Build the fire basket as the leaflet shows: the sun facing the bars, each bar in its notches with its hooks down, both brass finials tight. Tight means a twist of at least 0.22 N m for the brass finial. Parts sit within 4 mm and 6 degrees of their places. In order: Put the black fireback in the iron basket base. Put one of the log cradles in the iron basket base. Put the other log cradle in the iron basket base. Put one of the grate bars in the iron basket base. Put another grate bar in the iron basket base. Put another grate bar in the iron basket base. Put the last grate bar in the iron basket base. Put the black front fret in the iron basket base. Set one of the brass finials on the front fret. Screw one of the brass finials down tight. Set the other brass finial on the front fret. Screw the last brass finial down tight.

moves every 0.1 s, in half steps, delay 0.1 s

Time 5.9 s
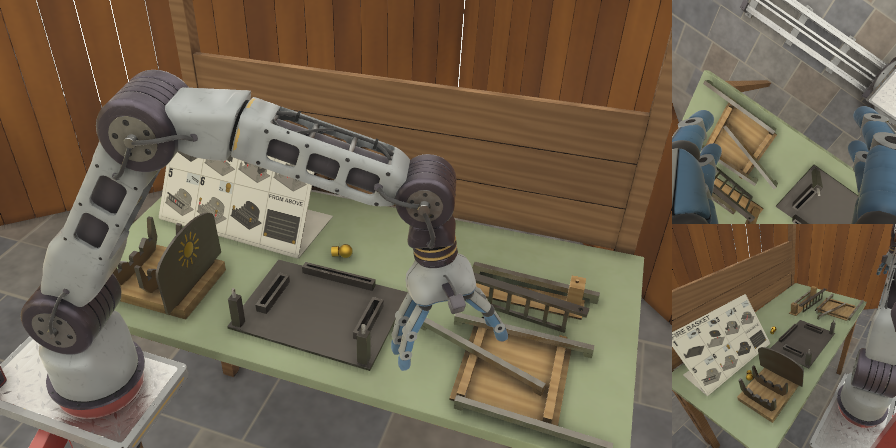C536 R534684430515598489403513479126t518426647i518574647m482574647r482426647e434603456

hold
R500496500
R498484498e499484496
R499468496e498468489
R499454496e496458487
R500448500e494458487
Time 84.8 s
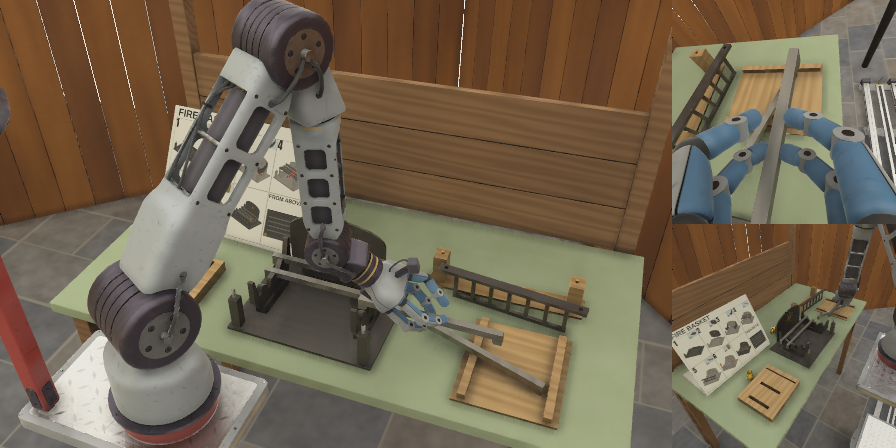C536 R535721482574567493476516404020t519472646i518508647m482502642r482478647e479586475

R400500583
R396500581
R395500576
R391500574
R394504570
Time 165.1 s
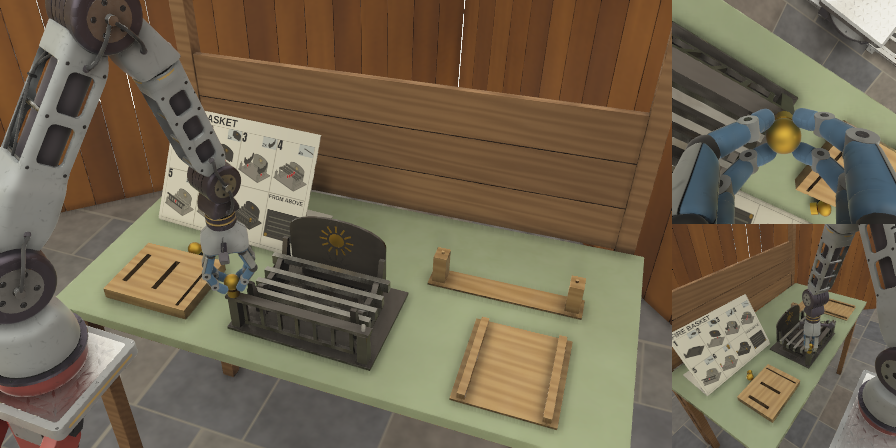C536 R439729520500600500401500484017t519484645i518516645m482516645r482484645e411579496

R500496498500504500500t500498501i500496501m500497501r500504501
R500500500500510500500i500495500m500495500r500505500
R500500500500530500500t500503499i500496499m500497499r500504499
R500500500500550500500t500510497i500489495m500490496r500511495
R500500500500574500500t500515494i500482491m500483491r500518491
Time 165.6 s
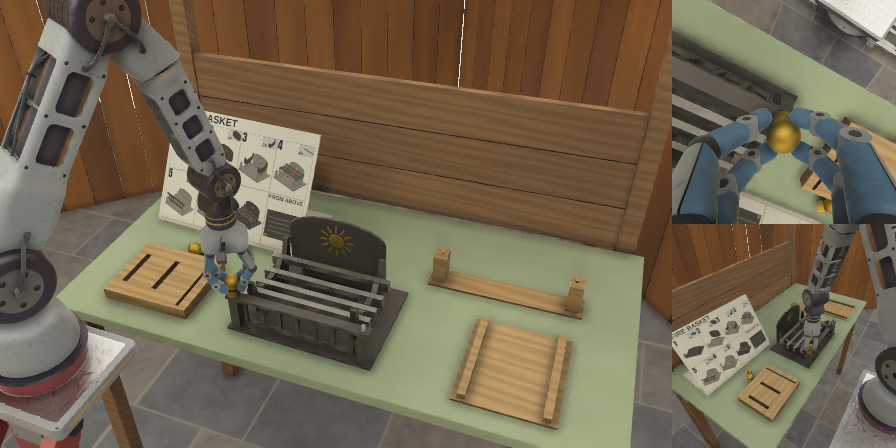C536 R439729519500600500400500495016t519482647i518514647m482514647r482486647e410579496

R500500500500594500500t500514494i500480490m500480490r500520489
R500498500500604500500t500507497i500488494m500489495r500513494
R500496500500606500500t499508497i500486494m500487495r500514494
R500496500502606500500t499509497i500484493m500485494r500516493
R500496498502606500500t499511496i500482492m500483493r500518492
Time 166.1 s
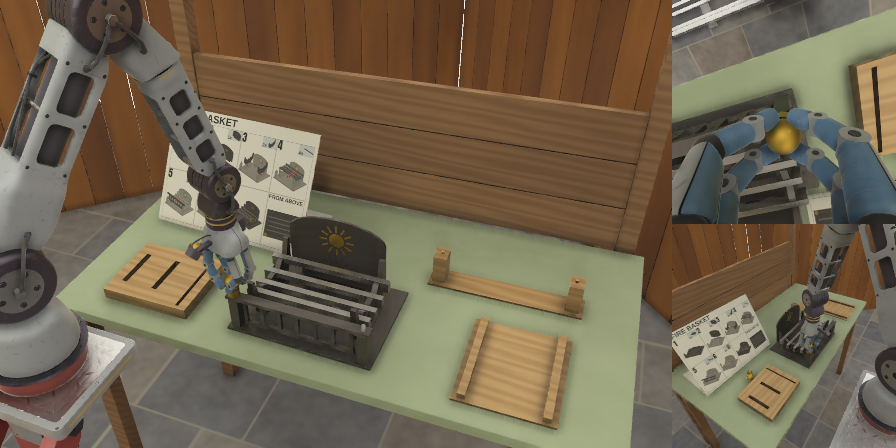C536 R439729519500600500429500570007t519488645i518511645m482511645r482489646e411579497

R500496498500608500500t499511495i500481491m500482492r500520491
R500496500500608500500t499512495i500480491m500481491
R498496500500606500500r500520491
R498496500502606500500
R498496500502606500500
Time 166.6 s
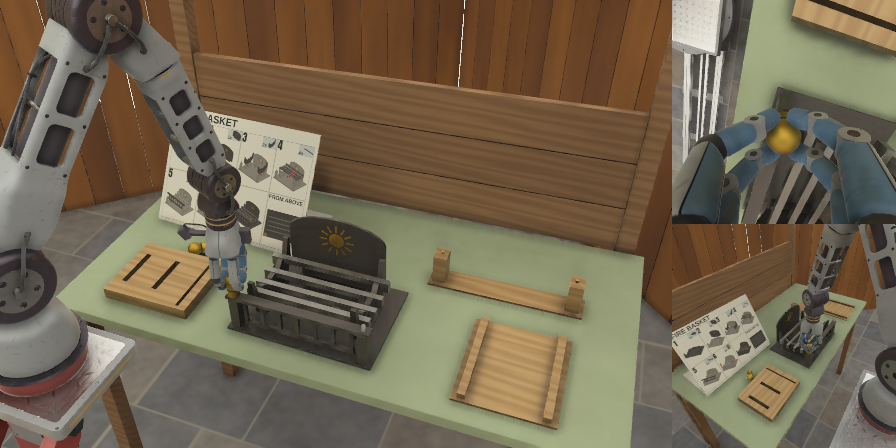C536 R439729519500600500519500598005t519490645i518511646m482511645r482489646e411579496

R500496500500606500500
R500496500500606502500
R498496500500602500500
R498496500500582500500
R498496500502560500500
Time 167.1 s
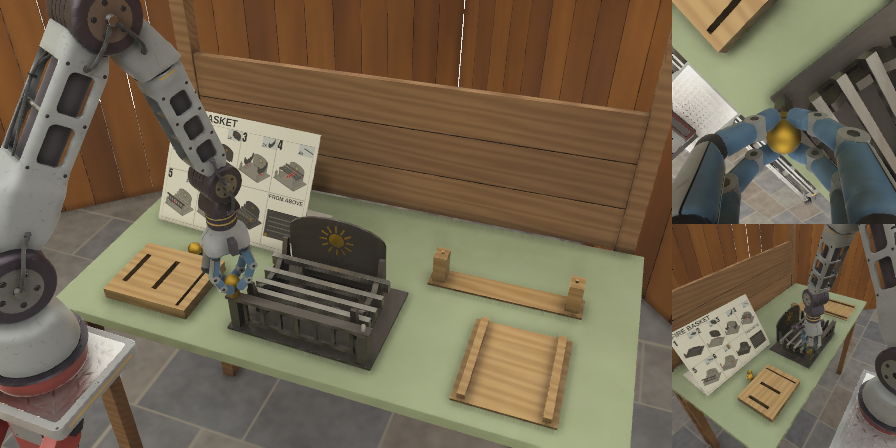C536 R439729519500600500591500541005t519490645i518511646m482511645r482489646e411579496

R500496500502550500500
R500496500500548500500
R500496500500548500500
R498496500500548500500t499508497i500485494m500486495r500515494
R498496500500546500500
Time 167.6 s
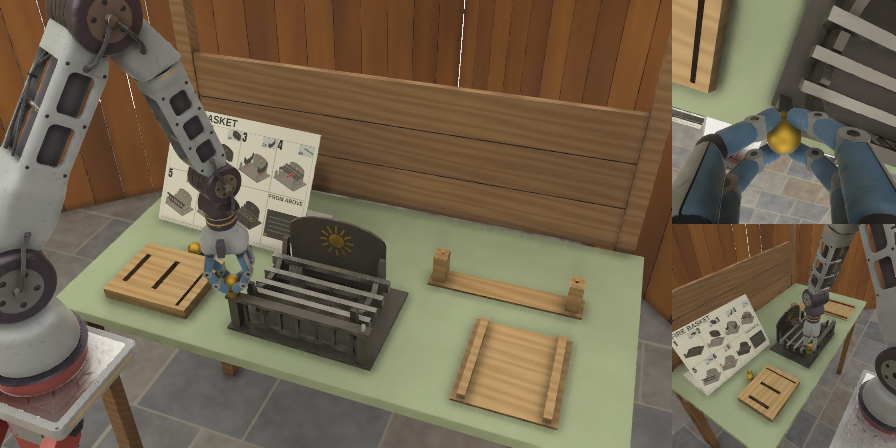C536 R439729519500600500600500493005t519490645i518511646m482511645r482489646e411579496

R500496500500546500500
R500498500500548500500t499509496i500483492m500484493r500516492
R500498500500548500500t499507497i500486494m500487495r500513494
R500496500500546500500i500488495m500489495r500512495
R500496500500546500500t499506498m500490496r500511496
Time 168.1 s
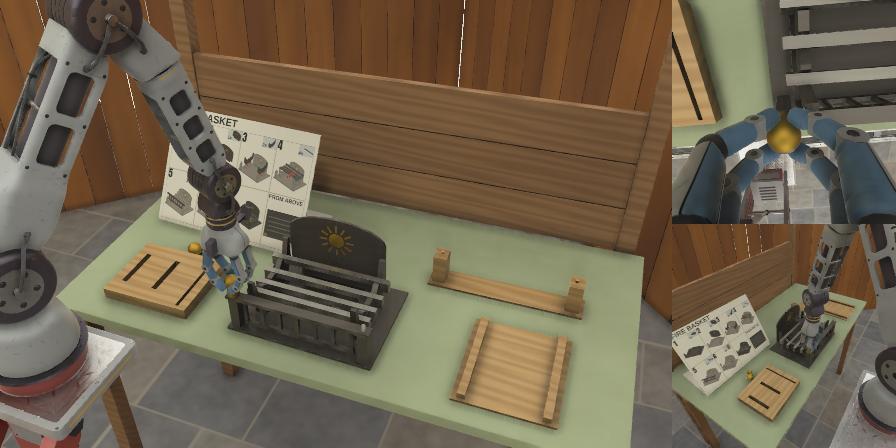C536 R439729519500600500587500451006t519489646i518511646m482511646r482489646e411579496

R500498500502548500500i500489496r500511496
R500498500502548500500t499505498i500490496m500491496r500510496
R498498500500546500500m500492497
R500498502500546500500t499504498i500491496r500509496
R500498500500548500500i500492497m500493497r500508497
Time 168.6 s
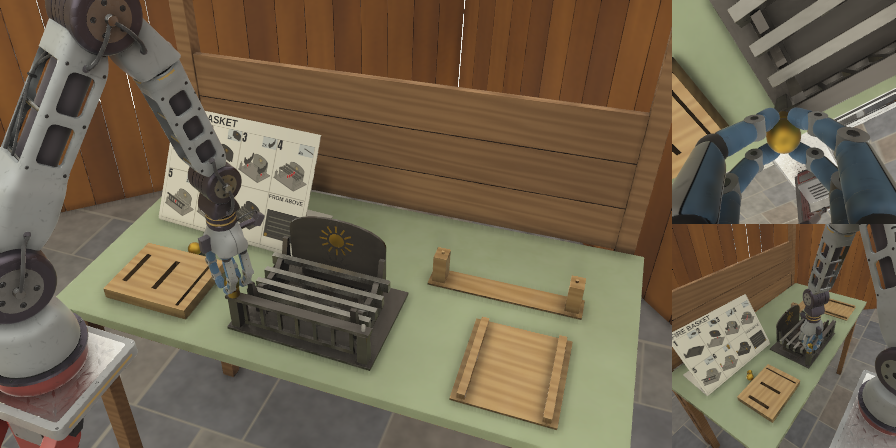C536 R439729519500600500558500419007t519489646i518512647m482511646r482489647e411579496

R500498500500548500500i500491496m500492497r500509496
R500498500500546500500i500492497m500493497r500508497
R500498500500546500500t499505498i500490496m500492497r500510496
R500498500500548500500m500491497
R500498502500548500500t500506498
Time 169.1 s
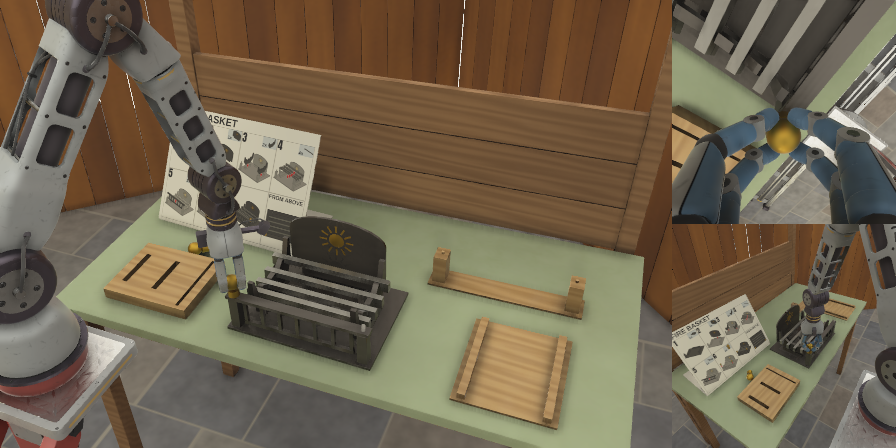C536 R439729519500600500519500402008t519488646i518512647m482511646r482489647e411579496

R500498500500546500500t500507497i500489495m500489495r500511495
R500498500500546500500t500508497i500488495m500488495r500512495
R500498500500548500500i500487495m500487495r500513495
R500496500500548500500m500488495
R500496500500548500500t499504498i500491496m500492497r500509496
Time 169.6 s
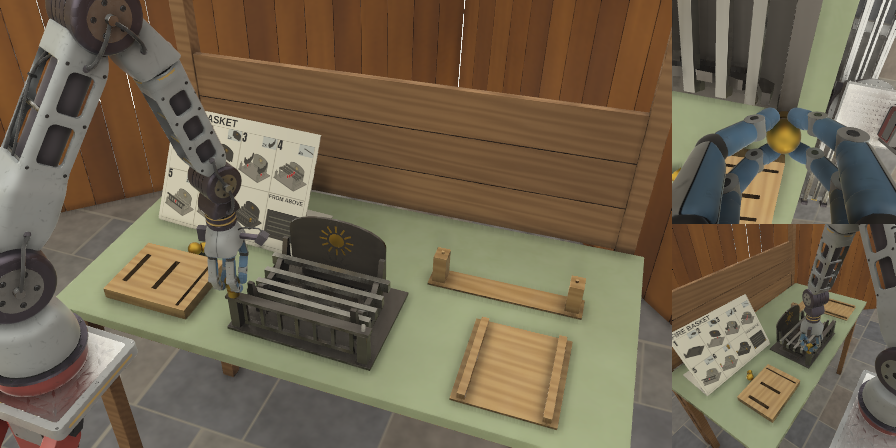C536 R439729519500600500480500402007t519489646i518511647m482511646r482489647e411579496

R500498500500548500500
R500498500500548500500
R500496500500544500500t499506498m500491496
R500496500500528500500t499509497i500488495m500488495r500513495
Rt500510496i500487494m500486494r500514494
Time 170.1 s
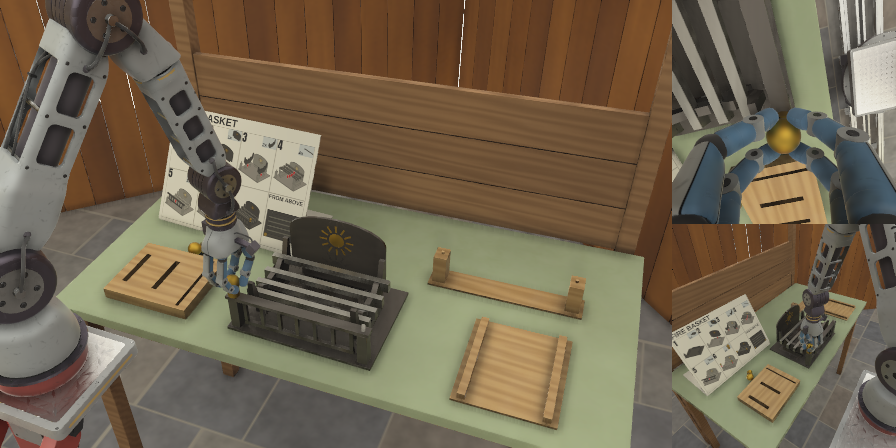C536 R439729519500600500438500422007t519488646i518511646m482512646r482489647e411579496

hold
Rt500508497i500488496m500488495r500512495
Rt499507497i500490496m500489495r500510495
Rt499506497m500490496r500510496
R500494500t499505498i500492497m500491497r500509497
Ri500493497m500492497r500508497
R500494500
Rm500492497r500507497
Rt499505498i500494497m500493497
Rt499504498r500506497
Rt500502499i500497499m500497499r500503499
R500494500500498500500t501500500i500499500m500499500r500501500
R500494500500494500500t500499500i500501500m500501500r500499500
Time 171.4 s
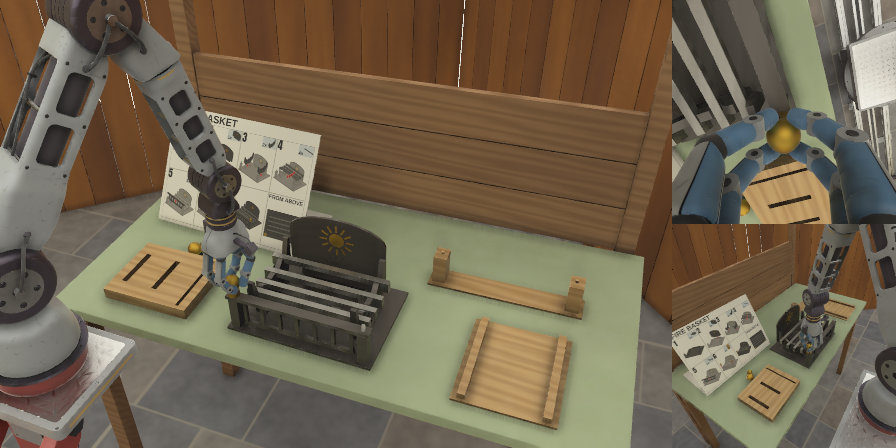C536 R439729519500600500435500424008t519487647i518511647m482512647r482489647e411579496

R500494500500490498500
R500496500500478498500i500501499m500501499r500499499
R500498500500462500500t500499499i500500499m500501499
R500498500500440500500t500495500i500504499m500505500r500496499
R500498500500418500500t499491500i500507499m500508500r500492499
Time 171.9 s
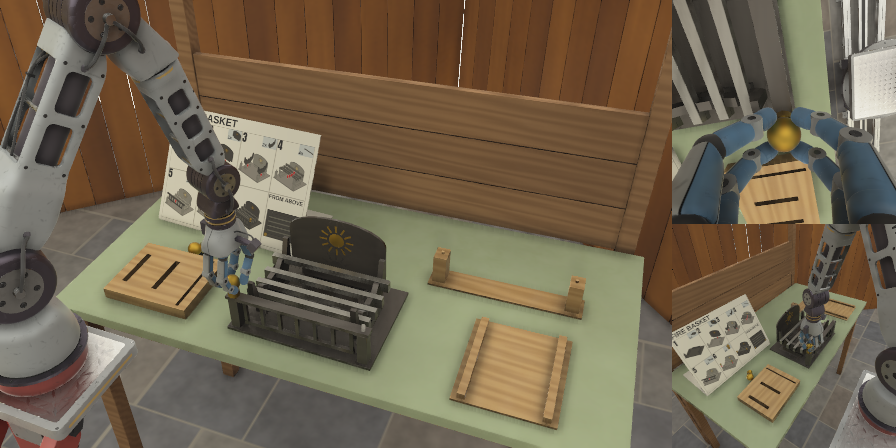C536 R439728519500600500449500414013t519486647i518515648m482514647r482485648e410579496

R500500500498406500500i500507499m500508500r500492499
R500500498498402500500t499498500i500504500m500504500r500496500
R498500500500400500500i500501500m500500499
R500500500500400500500t500502500i500499500m500498500r500501500
R500502500500402500500
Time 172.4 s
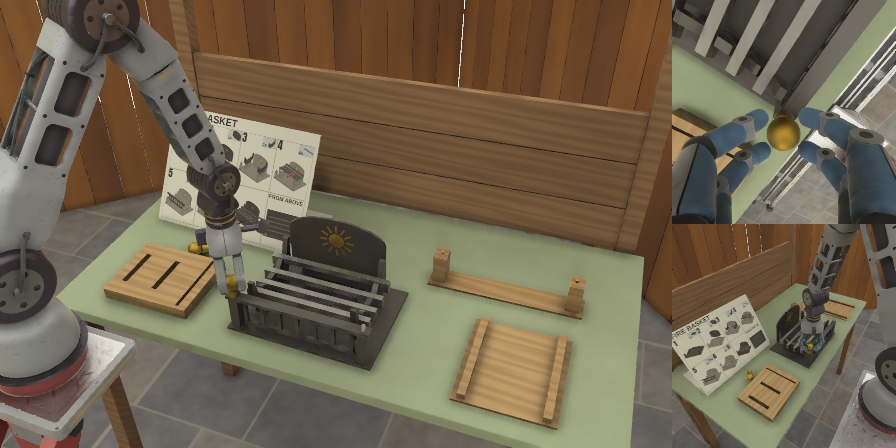C536 R439728519500600500529500404027t518479647i518522647m482522647r482478647e410578496

R500500500500402500500r500501500
R500500500500402500500i500499500
R500500500500402500500
R500500500500422500500
R500500500500460500500
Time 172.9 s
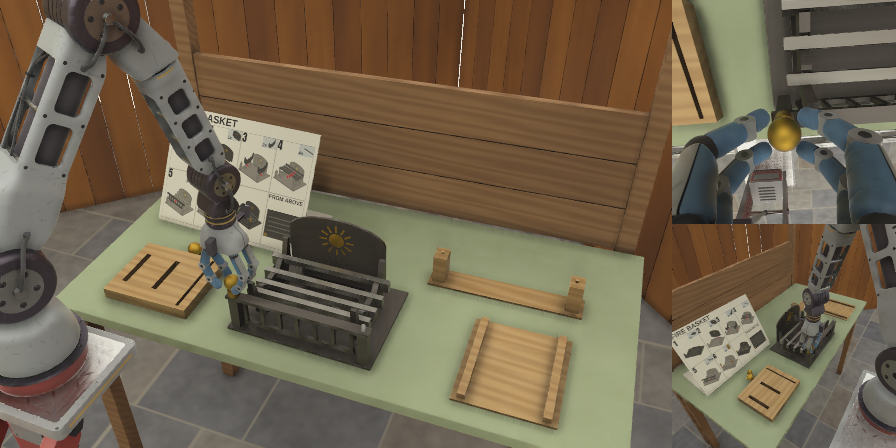C536 R439728519500600500593500464025t518480647i518520647m482520647r482480647e410578496

hold
hold
hold
hold
R500502500
R500504500
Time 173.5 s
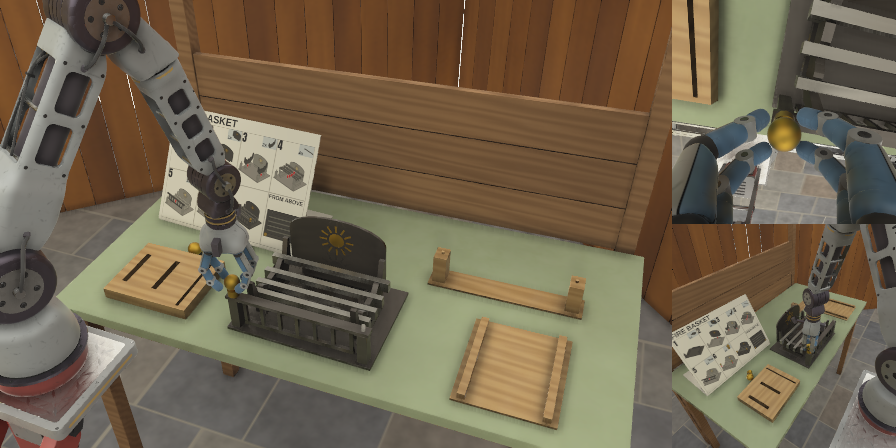C536 R439728519500600500598500481024t518480647i518520647m482520647r482480647e410578496

hold
hold
hold
R500500500500504500500t500504500i500497500m500496500r500504500
R500500500500512500500t500505500i500495500m500495500r500505500
R500500500500528500500t500505500i500495500m500494500r500505500
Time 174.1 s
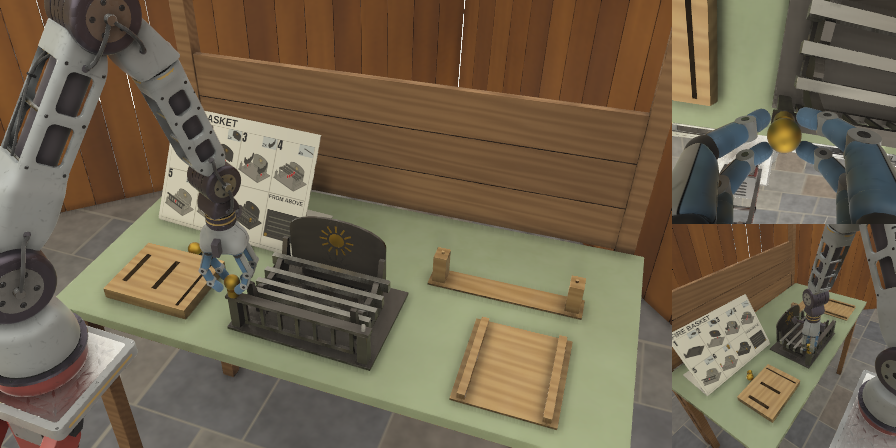C536 R439729519500600500598500479022t518482647i518519647m482518647r482481647e411579496

R500500500500546500500t500505500i500495500m500494500r500506500
R500500500500550500500t500505500i500495500r500505500
R500500500500548500500t500503499i500495498m500494498r500505498
R500500500500546500500t500508496i500488495m500487494r500512495
R500500500500546500500t500513493i500482491m500479489r500518491
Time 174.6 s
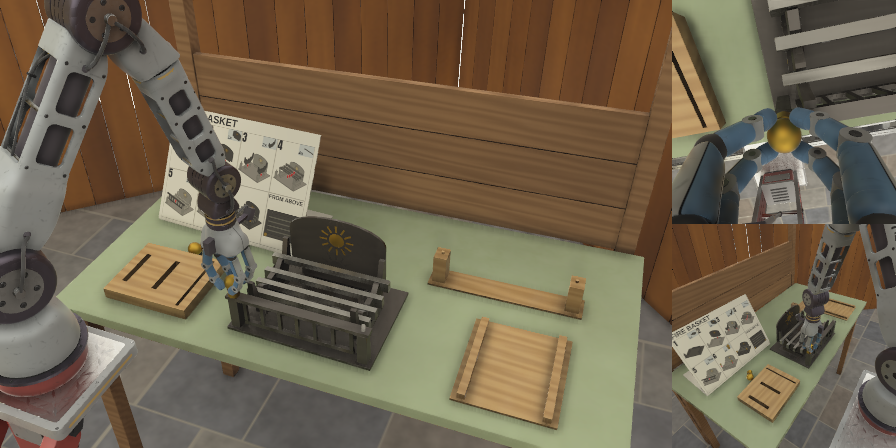C536 R439729519500600500582500442011t518486647i518513646m482514647r482487647e411579496

R500498500500546500500t500513494m500480490
R500496500500544500500
R498496500500534500500i500484492r500517491
R500500500500498500500
Rt499509496i500483492m500480491r500518491
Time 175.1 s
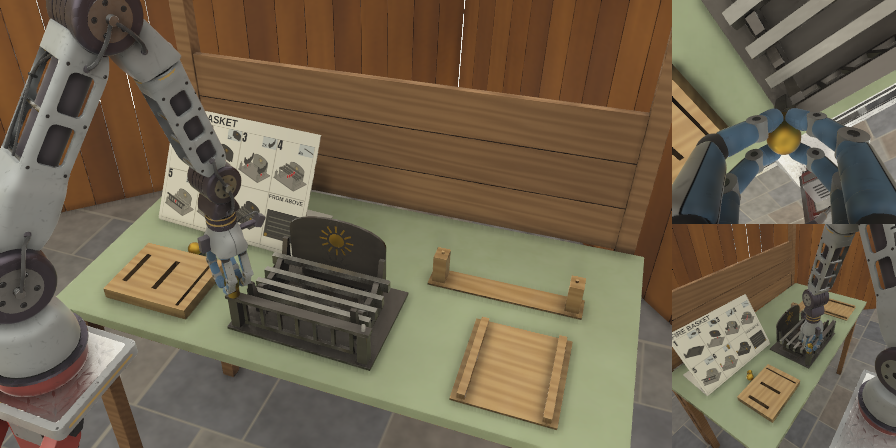C536 R439729519500600500558500419002t519492644i518510645m482511645r482490645e411579496

hold
hold
hold
R500498500500512500500
R500498500500526500500
R500500500500532500500
